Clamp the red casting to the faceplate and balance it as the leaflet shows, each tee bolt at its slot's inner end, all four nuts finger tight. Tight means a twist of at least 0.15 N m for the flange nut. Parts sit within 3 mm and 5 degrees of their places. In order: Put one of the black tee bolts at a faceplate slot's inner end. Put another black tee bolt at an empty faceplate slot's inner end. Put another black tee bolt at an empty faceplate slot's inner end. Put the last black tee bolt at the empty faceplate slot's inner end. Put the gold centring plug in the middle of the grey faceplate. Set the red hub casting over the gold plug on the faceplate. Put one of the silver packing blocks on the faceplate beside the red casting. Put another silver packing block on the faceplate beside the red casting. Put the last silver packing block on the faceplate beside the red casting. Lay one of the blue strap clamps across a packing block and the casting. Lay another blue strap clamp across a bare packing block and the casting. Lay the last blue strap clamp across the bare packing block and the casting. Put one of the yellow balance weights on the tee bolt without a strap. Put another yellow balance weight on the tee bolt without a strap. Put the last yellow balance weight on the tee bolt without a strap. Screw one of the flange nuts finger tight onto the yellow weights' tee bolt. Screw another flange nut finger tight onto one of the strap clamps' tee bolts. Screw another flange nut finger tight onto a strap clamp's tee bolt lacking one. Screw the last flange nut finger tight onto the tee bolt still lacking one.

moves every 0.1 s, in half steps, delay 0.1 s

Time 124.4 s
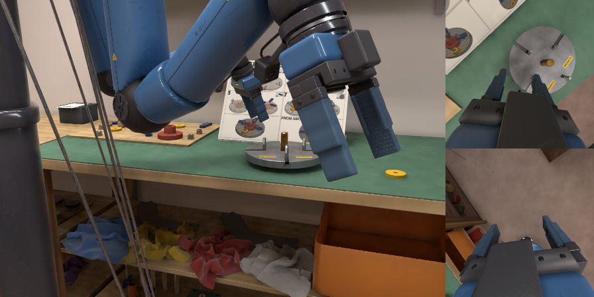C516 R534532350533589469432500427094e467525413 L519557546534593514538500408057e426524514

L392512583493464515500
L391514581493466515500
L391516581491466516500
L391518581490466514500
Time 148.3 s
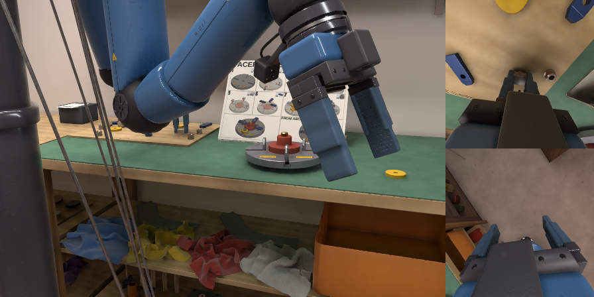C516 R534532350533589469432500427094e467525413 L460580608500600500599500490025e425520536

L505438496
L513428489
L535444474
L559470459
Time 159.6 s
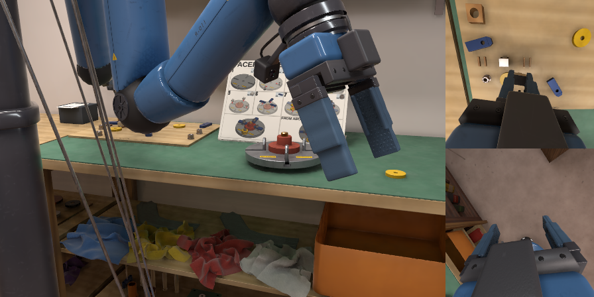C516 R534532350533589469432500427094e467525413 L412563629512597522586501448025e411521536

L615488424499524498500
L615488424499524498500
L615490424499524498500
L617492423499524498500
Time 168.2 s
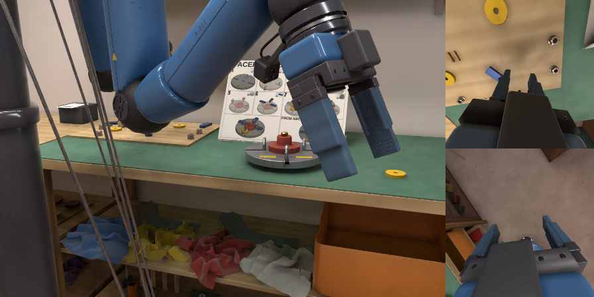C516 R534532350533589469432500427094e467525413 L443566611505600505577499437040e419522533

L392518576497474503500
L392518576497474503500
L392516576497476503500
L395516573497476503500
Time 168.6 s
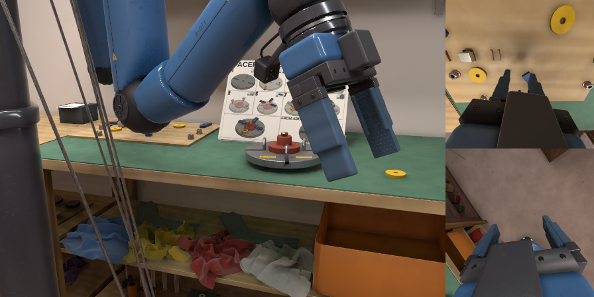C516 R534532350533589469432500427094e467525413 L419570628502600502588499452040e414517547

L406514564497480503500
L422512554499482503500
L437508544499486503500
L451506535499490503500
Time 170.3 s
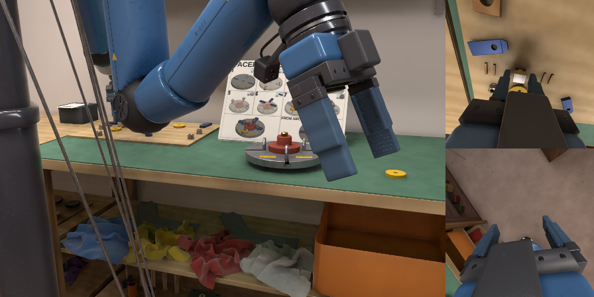C516 R534532350533589469432500427094e467525413 L399580642500600500594500467040e407507564

hold
L500500500500500500460
hold
hold
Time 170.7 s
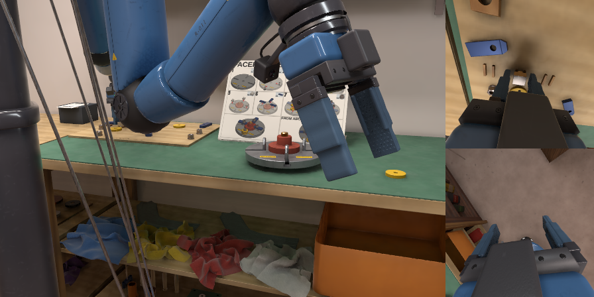C516 R534532350533589469432500427094e467525413 L399581642500600500594500467040e407507564

L500498500
hold
hold
hold
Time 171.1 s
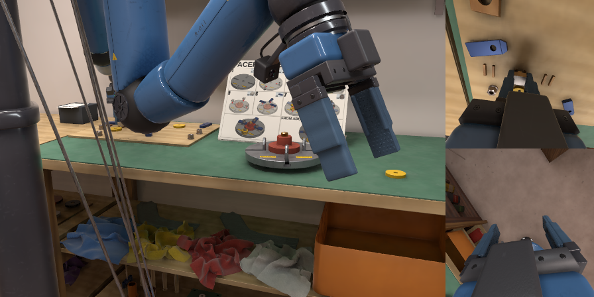C516 R534532350533589469432500427094e467525413 L399580642500600500594500467025e407507564

hold
L501484497
L504468494500502500500
L522462479500506500500
L541462461500512500500
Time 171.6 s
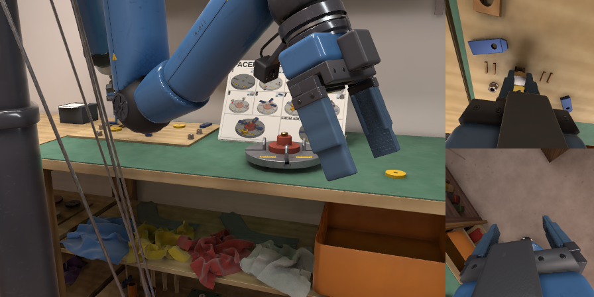C516 R534532350533589469432500427094e467525413 L399576641500600500594500465025e408509561

L555474448500518500500
L565488440498520501500
L576494429498524501500
L584494420499526498500
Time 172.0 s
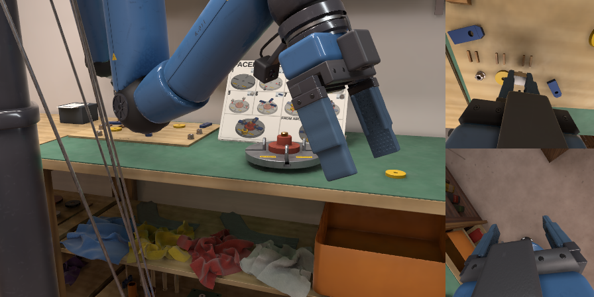C516 R534532350533589469432500427094e467525413 L412571629499600500588501453025e413517547

L588494414499528498500
L592494413497530499500
L595496412498530501500
L595496412500530500500
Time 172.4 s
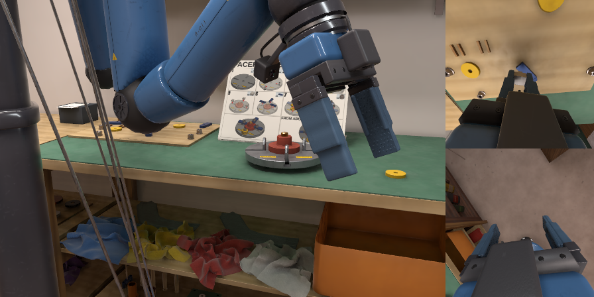C516 R534532350533589469432500427094e467525413 L432569610500600500576500435025e417523531

L595496412499530498500
L593498412497528499500
L593500412497530499500
L595500412499530498500
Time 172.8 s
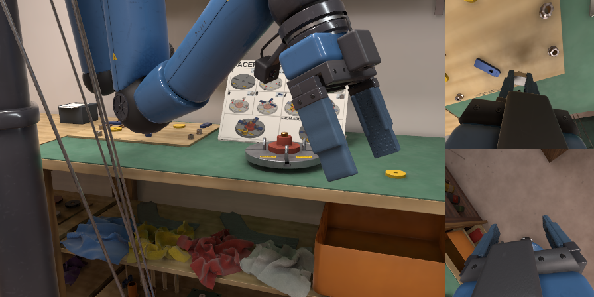C516 R534532350533589469432500427094e467525413 L453569591499600500560501420025e418524520

L595500410499530498500
L593500412497530499500
L595502412497528499500
L595504412499528498500
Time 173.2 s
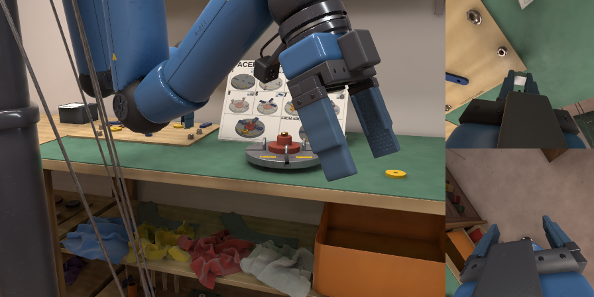C516 R534532350533589469432500427094e467525413 L474569571499600500540501408025e419525516

L595504412499530498500
L595504412497530499500
L596506413497530499500
L593506417499528498500
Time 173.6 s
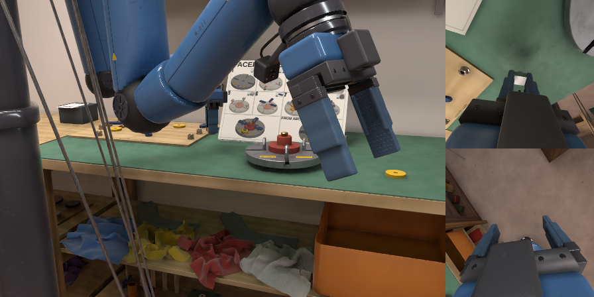C516 R534532350533589469432500427094e467525413 L494570552499600500518500402025e426524516

L581504425499524498500
L565502440497520499500
L548502457498516501500
L535502468500512500500
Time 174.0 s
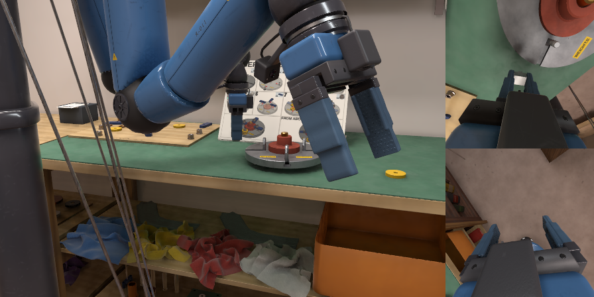C516 R534532350533589469432500427094e467525413 L510571537499600500501500400025e435522516

L524502478
L518500485499504498500
L514500486499506498500
L512500487
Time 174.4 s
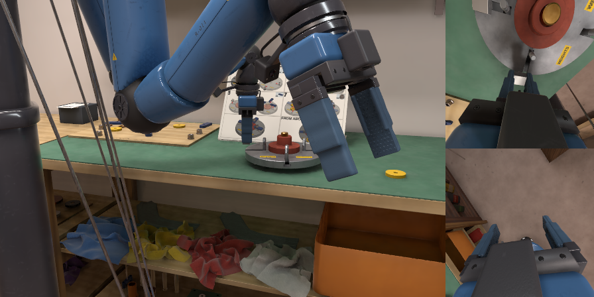C516 R534532350533589469432500427094e467525413 L516571532500600500496500400025e438521515

L511502490500502500500
L510502492500504500500
L507500495
L503498497
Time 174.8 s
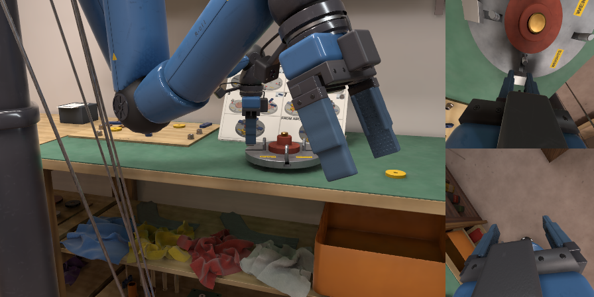C516 R534532350533589469432500427094e467525413 L518572530500600500493500400025e440521515

hold
hold
hold
L500504500
L501510497
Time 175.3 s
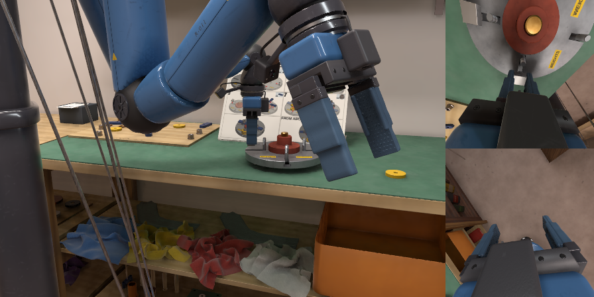C516 R534532350533589469432500427094e467525413 L518572530500600500493500400025e440521515

L501512497
L499512498
L500508500
L500506500
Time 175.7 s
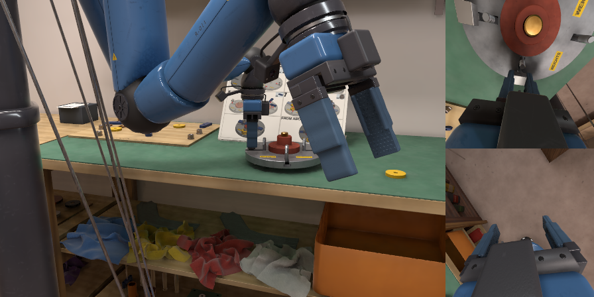C516 R534532350533589469432500427094e467525413 L518574529500600500493500400025e440521515

hold
L499502503
L500502504
L500504504
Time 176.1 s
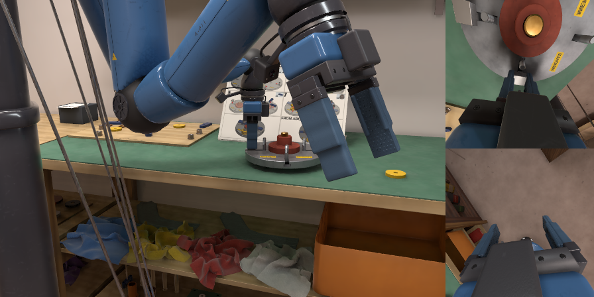C516 R534532349533589469432500427094e467525413 L518575530500600500493500400025e440521515

hold
L500502500
L500504500
hold
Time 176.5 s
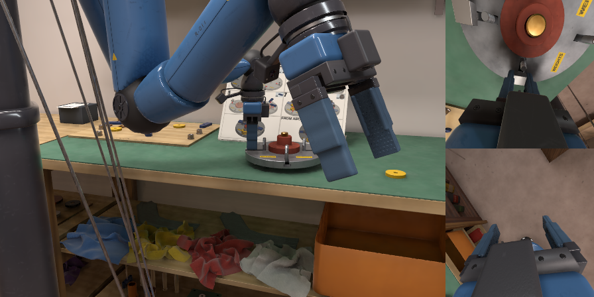C516 R534532349533589469432500427094e467525413 L518575530500600500493500400025e440521515

L500502500
hold
hold
L500500500500500500515
L500500500500500500511
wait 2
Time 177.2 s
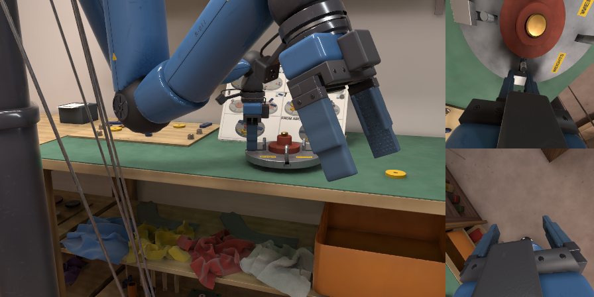C516 R534532350533589469432500427094e467525413 L518576530500600500493500400025e440521515

hold
hold
hold
hold
L500482500
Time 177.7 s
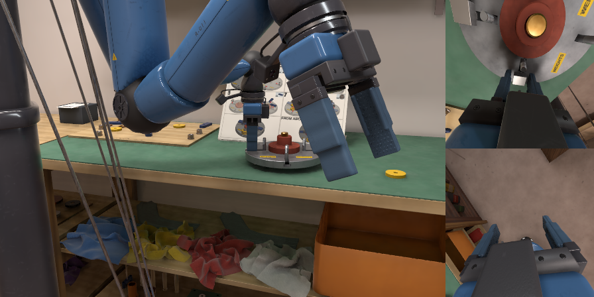C516 R534532350533589469432500427094e467525413 L518576530500600500493500400036e440521515

L496464501500498500503
L483452513500490500500
L466452530500480500500
L450468544498470501500
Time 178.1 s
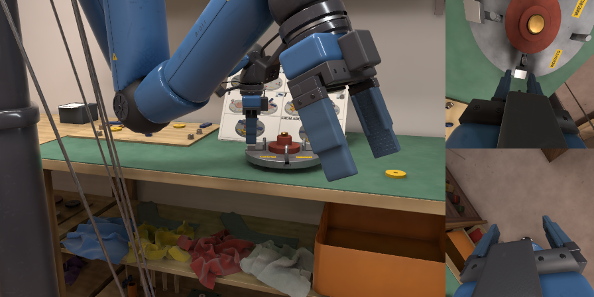C516 R534532350533589469432500427094e467525413 L516568532500600500498500400036e437521515

L435490556498460501500
L423502569501452502500
L412504579501446502500
L405504584500440500500
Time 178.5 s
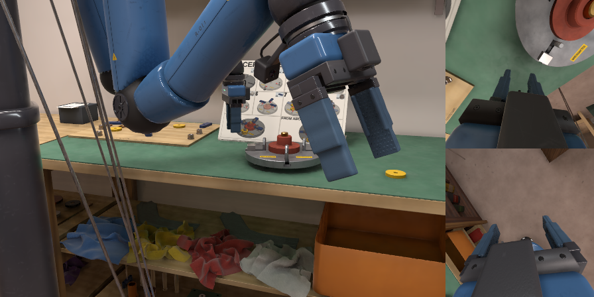C516 R534532350533589469432500427094e467525413 L501565545500600500530500405039e427524516

L400506588501438502500
L398508589501438502500
L400510588503436501500
L400512588503436501500
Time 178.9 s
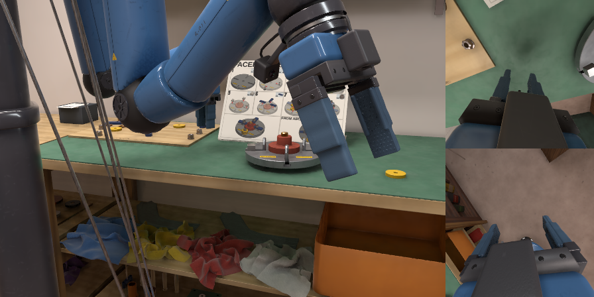C516 R534532350533589469432500427094e467525413 L479567565501600499571499429039e418525515

L399514590501438502500
L401516590501438502500
L401518590501438502500
L401518590501438502500
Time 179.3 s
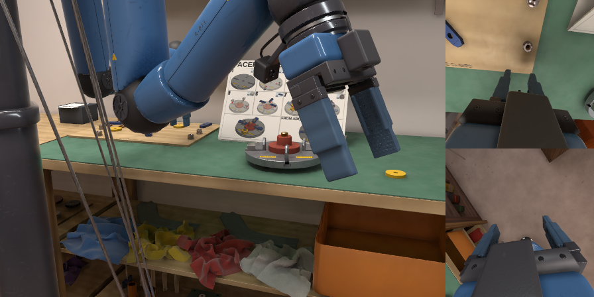C516 R534532350533589469432500427094e467525413 L457570584501600499596499470039e417525518

L402518587503438501500
L412518579503446501500
L427516567501454502500
L446512550501466502500
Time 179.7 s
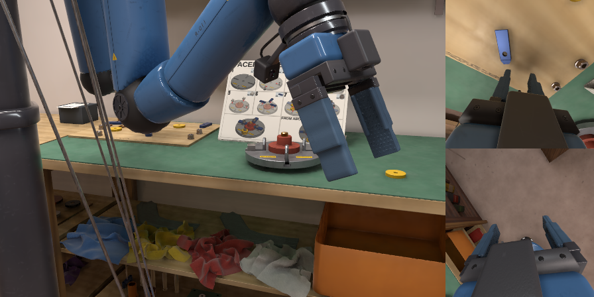C516 R534532350533589469432500427094e467525413 L437574602501600499599499514039e416524527

L464508535501478502500
L483502517501490502500
hold
hold
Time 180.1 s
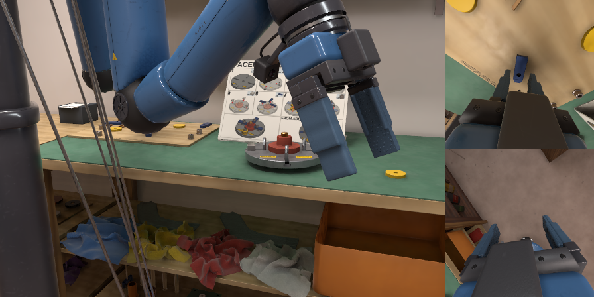C516 R534532350533589469432500427094e467525413 L430575608500600499596500528039e416523530

hold
hold
hold
L500506500
L500514500
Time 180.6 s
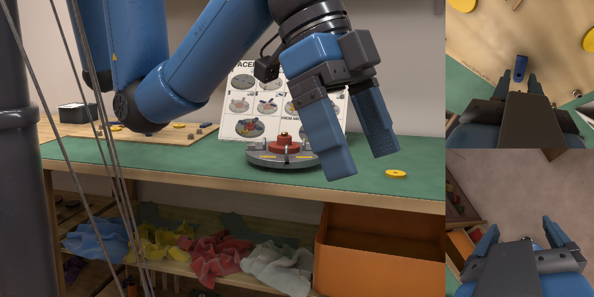C516 R534532350533589469432500427094e467525413 L430576608500600500596500527039e416523530

L500524500
L499530498
L500524500
L500516500
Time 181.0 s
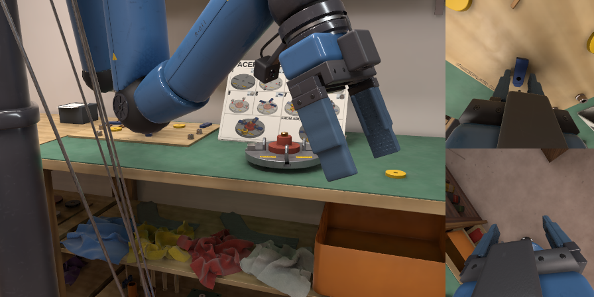C516 R534532350533589469432500427094e467525413 L430581608500600499596500527039e416523530

L500508500
hold
hold
L500498500500498500461
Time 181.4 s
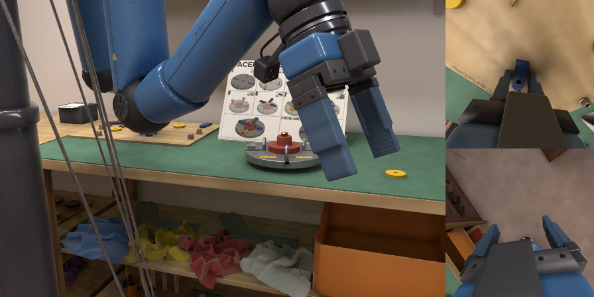C516 R534532350533589469432500427094e467525413 L430583608500600500596500527039e416523530

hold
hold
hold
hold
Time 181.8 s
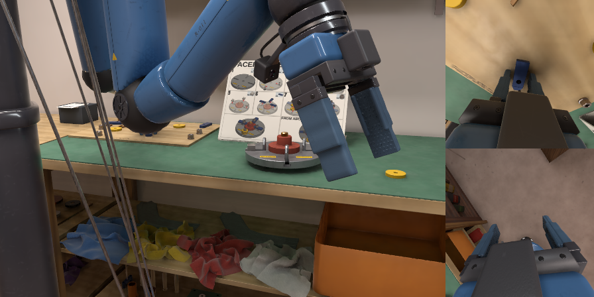C516 R534532350533589469432500427094e467525413 L430583608500600499596500528033e416523530

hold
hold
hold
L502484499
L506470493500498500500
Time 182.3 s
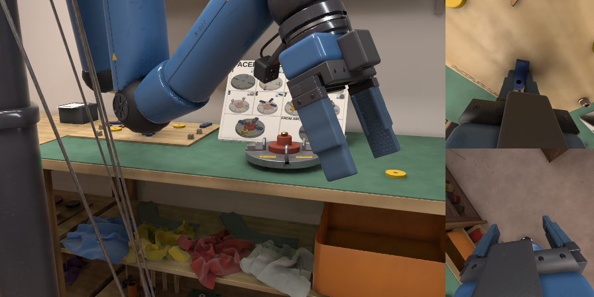C516 R534532350533589469432500427094e467525413 L430581608500600499596500528025e416523530

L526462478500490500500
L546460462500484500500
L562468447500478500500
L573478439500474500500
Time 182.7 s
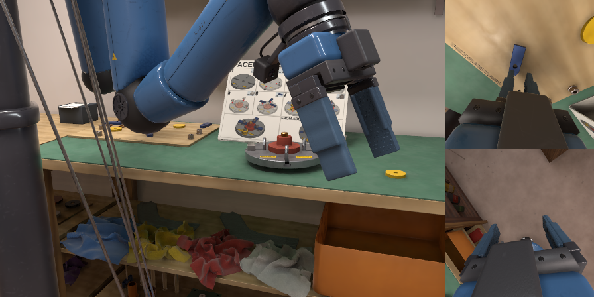C516 R534532350533589469432500427094e467525413 L439573600500600500592500539021e417524524

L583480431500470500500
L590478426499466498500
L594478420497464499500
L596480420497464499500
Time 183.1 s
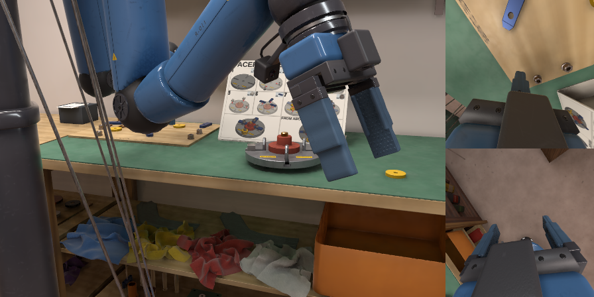C516 R534532350533589469432500427094e467525413 L459568584500600500579500561000e417525518

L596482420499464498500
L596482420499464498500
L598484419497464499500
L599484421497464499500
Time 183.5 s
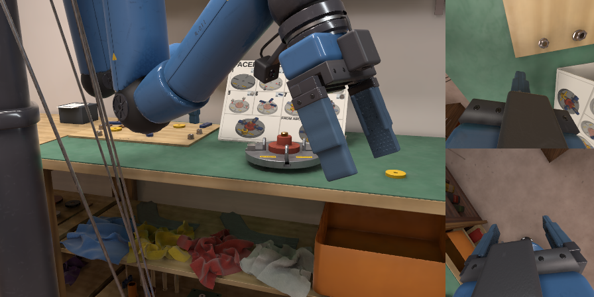C516 R534532350533589469432500427094e467525413 L480564566500600500560500580000e421525516

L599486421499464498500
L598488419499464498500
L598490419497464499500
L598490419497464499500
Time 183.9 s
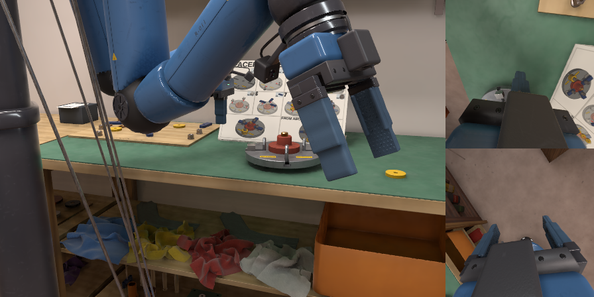C516 R534532350533589469432500427094e467525413 L502562548500600500536500593000e431523518

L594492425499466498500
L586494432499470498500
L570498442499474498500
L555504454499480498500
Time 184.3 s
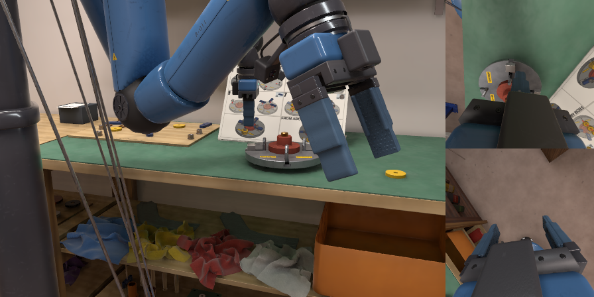C516 R534532350533589469432500427094e467525413 L520561533500600500513500599000e444519516

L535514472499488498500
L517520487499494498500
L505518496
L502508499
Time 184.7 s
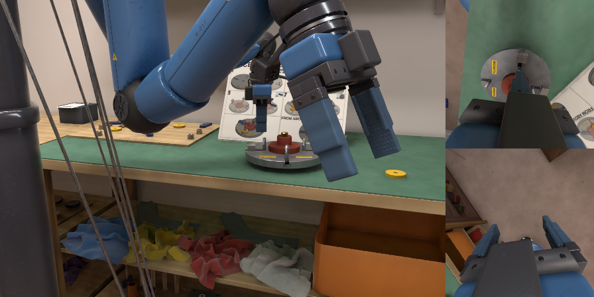C516 R534532350533589469432500427094e467525413 L525564529501600500507500600000e447518516

hold
hold
L493488505500502500539
L485476512500506500500
L471482526500510500500
